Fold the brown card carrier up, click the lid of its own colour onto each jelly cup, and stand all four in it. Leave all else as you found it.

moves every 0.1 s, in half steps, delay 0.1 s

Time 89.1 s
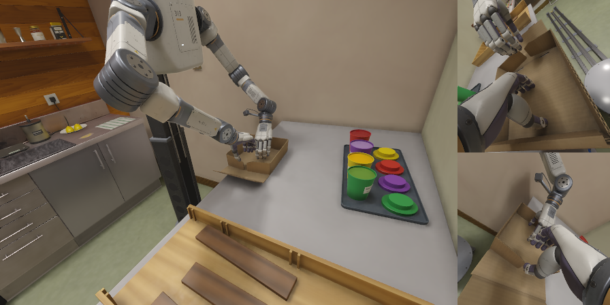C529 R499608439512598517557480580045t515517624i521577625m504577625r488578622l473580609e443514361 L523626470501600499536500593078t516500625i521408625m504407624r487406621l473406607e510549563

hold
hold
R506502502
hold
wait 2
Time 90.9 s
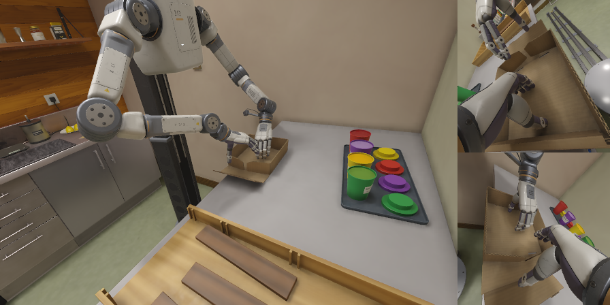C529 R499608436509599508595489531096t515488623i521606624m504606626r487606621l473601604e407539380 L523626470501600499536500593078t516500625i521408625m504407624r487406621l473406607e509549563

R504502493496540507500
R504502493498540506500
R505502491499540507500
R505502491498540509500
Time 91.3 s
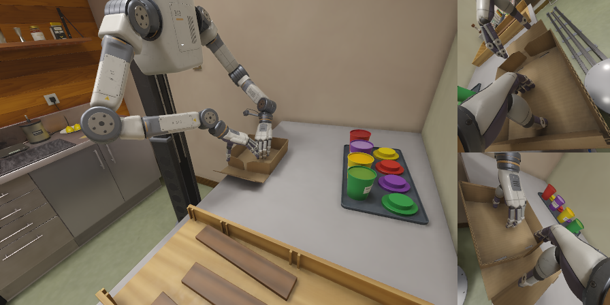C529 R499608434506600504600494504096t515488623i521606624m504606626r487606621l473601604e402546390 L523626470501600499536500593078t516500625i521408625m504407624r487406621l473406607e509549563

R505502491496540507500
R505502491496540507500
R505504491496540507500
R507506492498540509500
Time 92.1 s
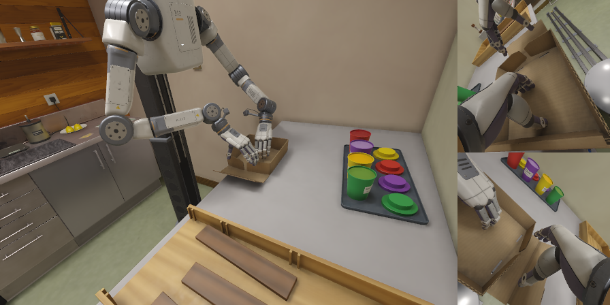C529 R498612431499600501589502455096t515488623i521606624m504606626r487606621l472602604e400556413 L523626470501600499536500593078t516500625i521407625m504407624r487406621l473406607e509549563

R526558519499516502500
R538534538500510503500
R551512552502504504500
R554506557503502505500e559520535
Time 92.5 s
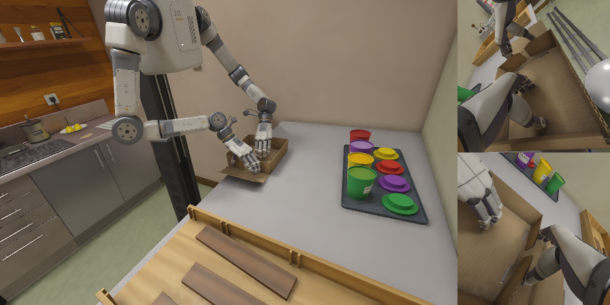C529 R503621436498600501584502446096t515488623i521606624m504606626r487607621l472602604e406560423 L523626470501600499536500593078t516500625i521408625m504407624r487406621l473406607e509549563

R553504546505500507500e562514517
R549500526505500507500e561508497
R542498507505500507500t501500500e553504485
R535496496505500507500e545500475
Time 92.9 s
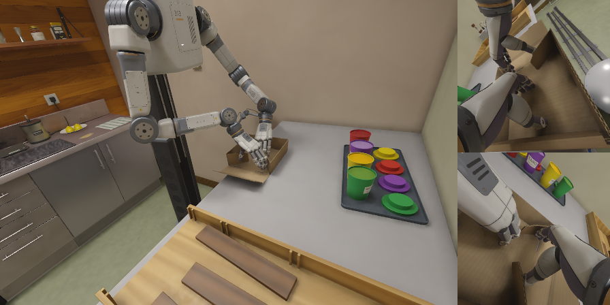C529 R511621444494600503583507445096t514488623i521605624m504606626r487606621l472602604e418562424 L523626470501600499536500593078t516500625i521407625m504407624r487406621l473406607e509549563

R526498491505500507500e533500481
R521500491e520500489
R512502495
Rm500504499
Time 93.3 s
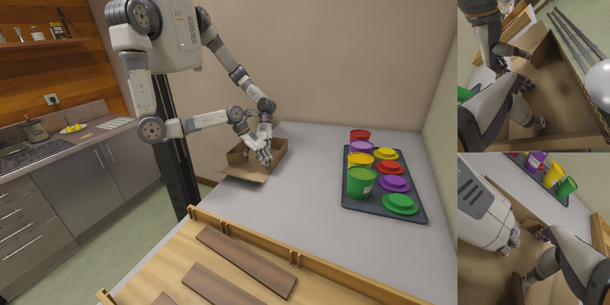C529 R515620443491599506583510445096t515488623i521606624m504603626r487607621l472602604e422562421 L523626470501600499536500593078t516500625i521407625m504407624r487406621l473406607e510549563

Rm500505498
Rm500506498
Rm500507498
Rm500508498
hold
Rm501508498
Rm501509498
hold
Rm500510498
hold
Rm500510497
R510502498
R494504510497500495500
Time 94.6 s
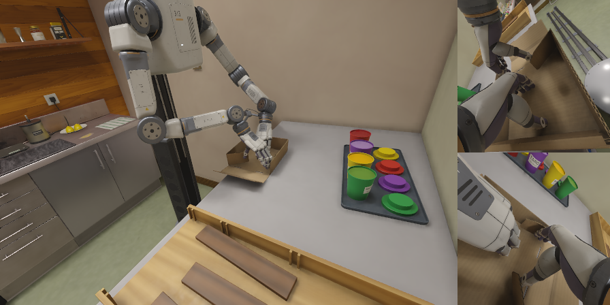C529 R514620443491599506583510445096t515488623i521606624m504605626r487606621l472603603e422562421 L523626470501600499536500593078t516500625i521407625m504407624r487406621l473406607e510549563

R475506529492500488500m501510497
R459508541487500484500m501508498
R456508544487500484500m500502499
R464506535490500487500m500496501
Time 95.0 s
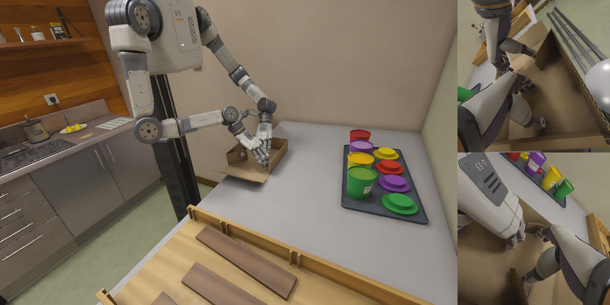C529 R509621448499600500583501445096t515488623i521606624m504614623r487607621l472603603e414562426 L523626470500600499536500593078t516500625i521408625m504407624r487406621l473406607e510549563

R478502526495498490500t500499500m500493502
R488502514m500493502
R493502508498500499500
hold
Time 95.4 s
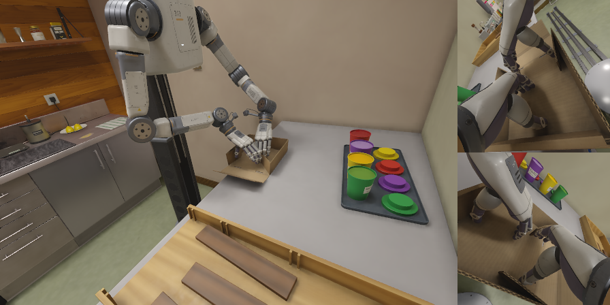C529 R504621453505600496584494445096t515488623i521606624m504607625r487607621l472603603e409561427 L523626470500600499536500593078t516500625i521408625m504407624r487406621l473406607e510549563

Rt499498499
hold
hold
Rt500496498
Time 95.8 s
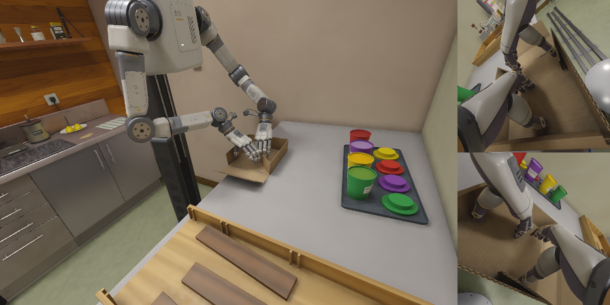C529 R504621453506600496583493445096t515490623i521606624m504606625r487607621l472603603e409561428 L523626470500600499536500593078t516500625i521408625m504407624r487406621l473406607e510549563

hold
hold
Rt500498499
Rt500499500
Rt501500500
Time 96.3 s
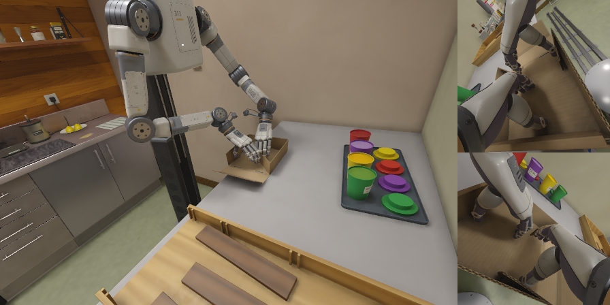C529 R504621453505600496583493445096t515491623i521606624m504606625r487607621l472603603e409561428 L523626470501600499536500593078t516500625i521408625m504407624r487406621l473406607e510549563

Rt501501500
R506502490t501501500
R510500464502500504500t501502501e505496470
R510496437503500505500
R499488425503500503500t500500501
R485478429498498499500t499496500
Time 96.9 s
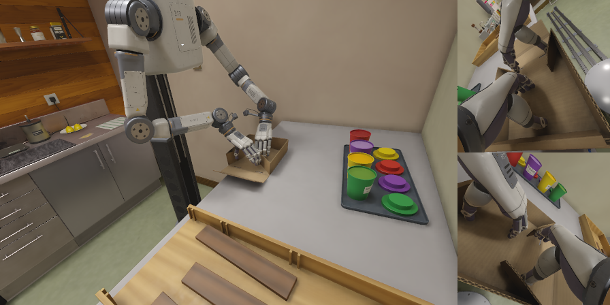C529 R504620445503600497583496445096t516493624i521606624m504606625r487607621l472603603e408560421 L523626470500600499536500593078t516500625i521407625m504407624r487406621l473406607e509549563

R471468438495498493500t499495499
R466458447492498488500
R463448460489496482500e439466455
R470448474487494481500e448470463
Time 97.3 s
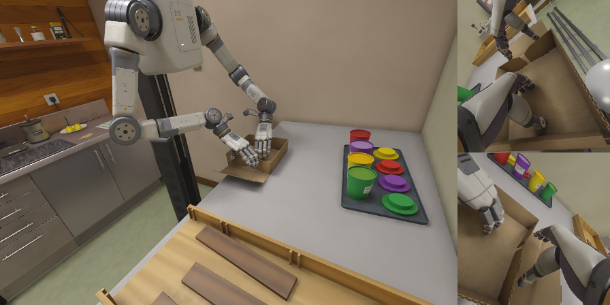C529 R498613434509599494584489446096t515488623i521606624m504606625r487607621l472603603e398555412 L523626470501600499536500593078t516500625i521407625m504407624r487406621l473406607e509549563

R483466486490496487500
R497486495
hold
R506502500
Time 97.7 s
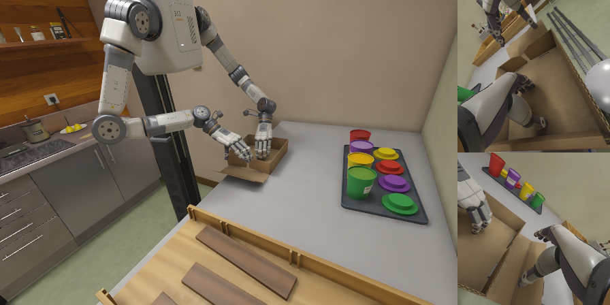C529 R494607431518598489583479449096t515488623i521606624m504606625r487607621l472603603e393552409 L523626470501600499536500593078t516500625i521408625m504407624r487406621l473406607e510549563

hold
hold
hold
R482502500495498493500t500505501i500497501m500496500r500495500l500497502
R457500497492498485500t500514501i500488501m500487500r500487500l500490505
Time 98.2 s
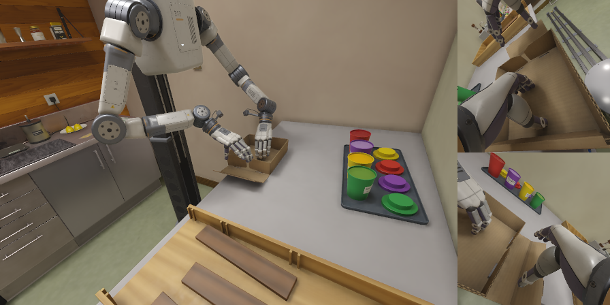C529 R494607431519598488583478449096t515489623i521605624m504605625r487605621l472602603e392552409 L523626470500600499536500593078t516500625i521408625m504407624r487406621l473406607e509549563

R438500499489498480500t500515501m500487500r500487500l500490505
R439500497487498478500i500489500m500488500r500487500l500490504
R442506500486498477500i500489499m500488500r500487500l500489502e449464495
R447512497486498477500i500488500m500488500r500487500l500488501e460470494
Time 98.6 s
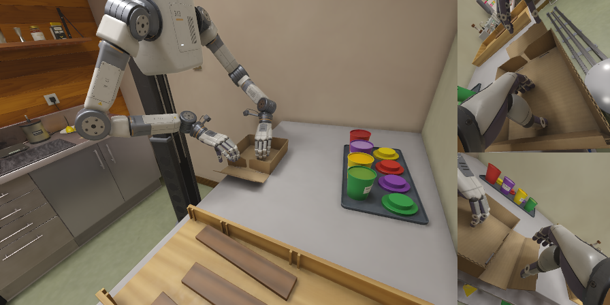C529 R481606431533592480580462453068t515505626i521589625m504588625r488587621l472588609e380545408 L523626470501600499536500593078t516500625i521408625m504407624r487406621l473406607e510549563

R454520495486498477500t500503498i500489500m500489500r500495500l500496500
R462526491487500478500t500510499i500495500m500495500r500495500l500497500
R471534488487502478500t500507500i500499500m499500500
R477536483489504480500t500509500i500494500m500497500
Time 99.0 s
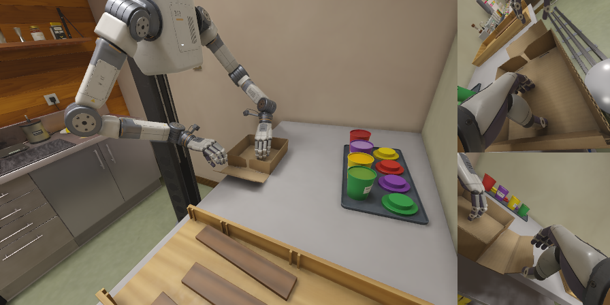C529 R473610429546584472573446457052t515512624i521579625m504579625r488579621l472581610e376542409 L523626470501600499536500593078t516500625i521408625m504407624r487406621l473406607e510549563

R487534481490504484500t500504500i500498500m500498500
R496530480492504488500t500511499i500495499m500497499
R505524478494504492500t499501500i500501500m499500500
R513520479497504495500
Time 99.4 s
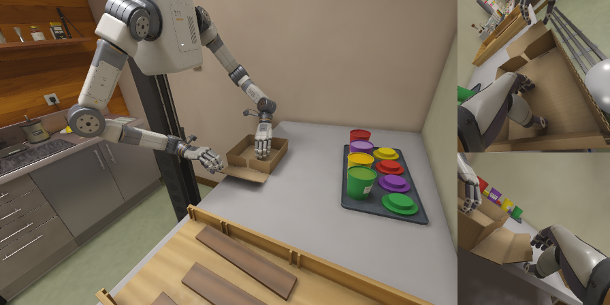C529 R471616425554577466565436459042t515519624i521575625m504577625r488578621l472580610e378544410 L523626470501600499536500593078t516500625i521408625m504407624r487406621l473406607e510549563

R520514480m500501501
R523510483500504500500i500501500
Rt500499500
R510504495
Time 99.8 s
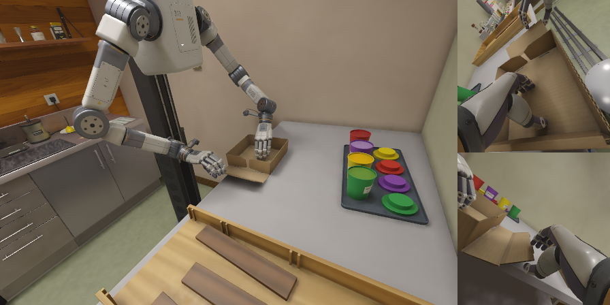C529 R474618422554576465564436458046t515517624i521577625m504578626r488578621l472580610e380546410 L523626470500600499536500593078t516500625i521408625m504407624r487406621l473406607e510549563

hold
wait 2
R512476510502500504500
R520452520503500505500
R529436530505500507500
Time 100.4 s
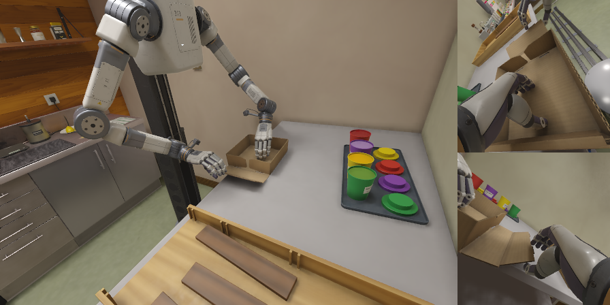C529 R474615423553577465565437458046t515516624i521577625m504578626r488578621l472580610e379545410 L523626470500600499536500593078t516500625i521408625m504407624r487406621l473406607e510549563

R535438533505500510500
R543444539508500512500
R546452542510500516500t501501500
R550464549513498519500
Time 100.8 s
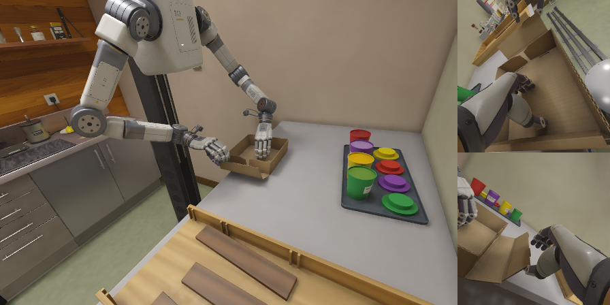C529 R480604430548582468569443455047t514515624i521577625m504578626r488578621l472580610e378545414 L523626470501600499536500593078t516500625i521408625m504407624r487406621l473406607e510549563

R547474546513498519500t501502500
R535486533511500515500
R521494515t502502500
Rt503502501
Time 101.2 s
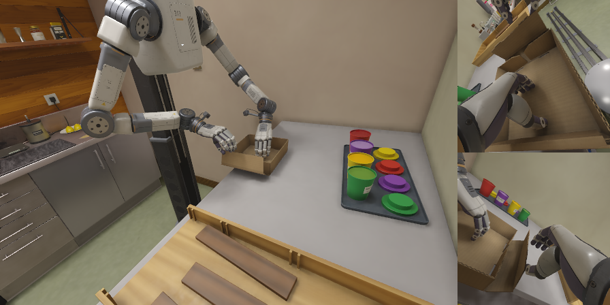C529 R486599438538589475574454451047t513516624i521577625m504578626r488578621l472580610e380549420 L523626470501600499536500593078t516500625i521408625m504407624r487406621l473406607e510549563

R507502501
Rt504502500
hold
Rt504502500
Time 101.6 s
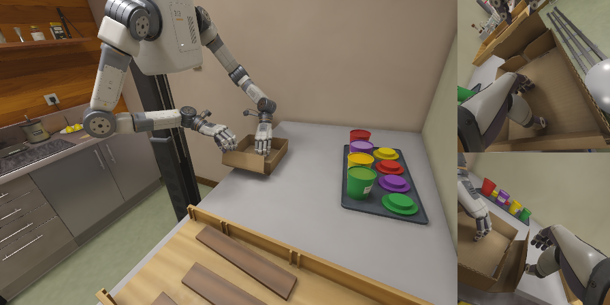C529 R486599438538589475575454451046t514516625i521577625m504578626r488578621l472580610e380549420 L523626470501600499536500593078t516500625i521408625m504407624r487406621l473406607e510549563

hold
R510508501505504507500t503502500
R516516503511510518500e518514518
R520520504519514527500
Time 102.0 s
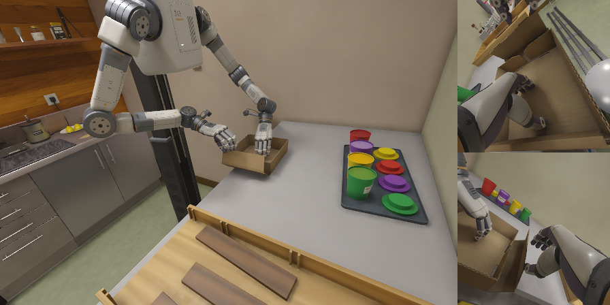C529 R487600438536590476575457450045t515517625i521577625m504578626r488578621l472580610e381550422 L523626470501600499536500593078t516500625i521408625m504407624r487406621l473406607e510549563

R522522505522516532500t503501500
R519522503522514532500
R514520502524510531500t503499500
R510518498525508532500
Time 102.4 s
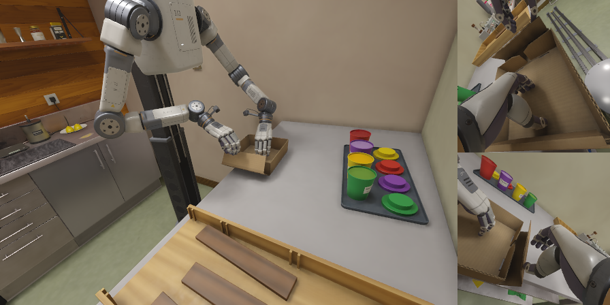C529 R488604440515598487576480438043t515519624i521577625m504578626r488578621l472580610e387554427 L523626470501600499536500593078t516500625i521408625m504407624r487406621l473406607e509549563

R508516497528506532500t502497500
R508512497522496527500
R507510495514480517500t502495501
R504508493505468510500t502495501
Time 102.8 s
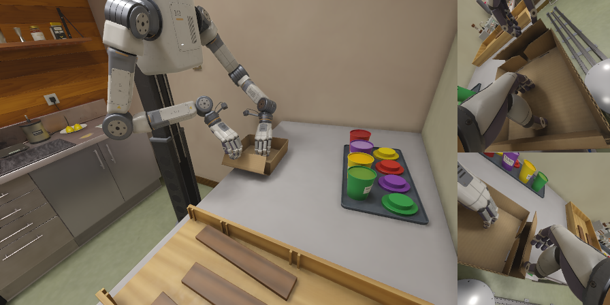C529 R488606440497600503577504437044t516519624i521577625m504578626r488578621l472580610e392556425 L523626470501600499536500593078t516500625i521408625m504407624r487406621l473406607e509549563

R502506491502462504500t500498500e500486429
R502506491500460500500t498501500
R504504493500458497500
R504506493500458497500
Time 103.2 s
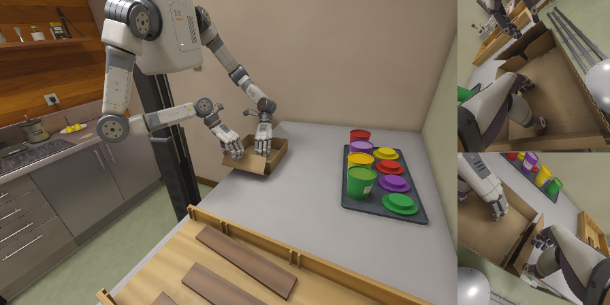C529 R488607438494600502590506457047t516516625i520578625m504578626r488578621l472580610e392553412 L523626470501600499536500593078t516501625i521408625m504407624r487406621l473406607e509549563

R507504492500458497500i501499501
R507504492500460497500
R505504491501460496500i502499501
R505506491501460493500i502500500
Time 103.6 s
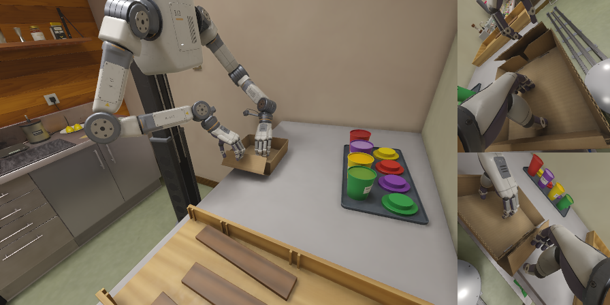C529 R488607437497600500599503484046t515517625i520577626m504578626r488578621l472580610e393548399 L523626470501600499536500593078t516501625i521408625m504407624r487406621l473406607e509549563

R506508490502460491500
R507508492502460491500i501501499
R508508491502460491500
R509506492502460491500
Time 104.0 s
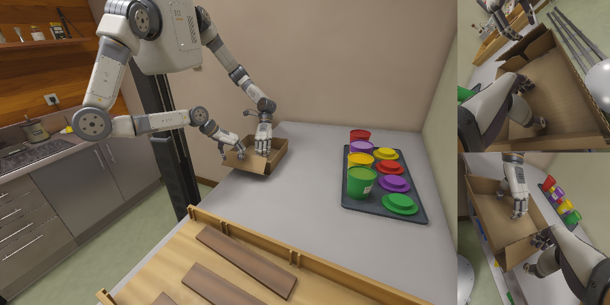C529 R488608435503600501599497510045t515516625i521576625m504578626r488578621l472580610e395541387 L523626470501600499536500593078t516501625i521408625m504407624r487406621l473406607e509549563

R511506491502462491500
R511506491504462490500
R511508491506462490500i500503501
R511510491509464487500
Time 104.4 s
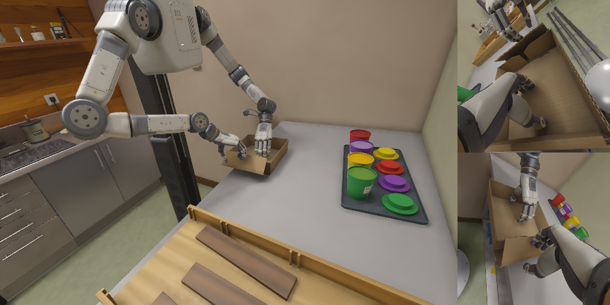C529 R489608433509600504593490535045t515516625i522575625m504578626r488578621l472580610e400534377 L523626470501600499536500593078t516501625i521408625m504407624r487406621l473406607e509549563

R509512492513468482500i500504501
R509514492518472479500
R509514492521474479500
R511514491522476477500i500504500
